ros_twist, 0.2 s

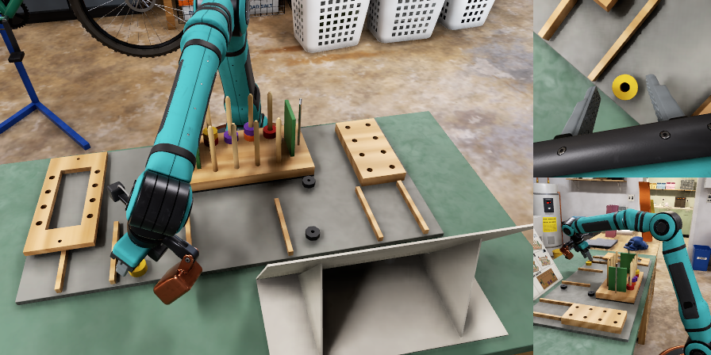R 783 -210 61, -23 -40 -89, -87 50 -1, 58. Camera 1290 29 749, -72 2 -70, 4 100 -1

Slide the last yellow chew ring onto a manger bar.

twist: {linear: {x: -0.002, y: 0.000, z: -0.083}, angular: {x: 0.00, y: 0.00, z: 0.00}}
gripper: {position: 0.058}
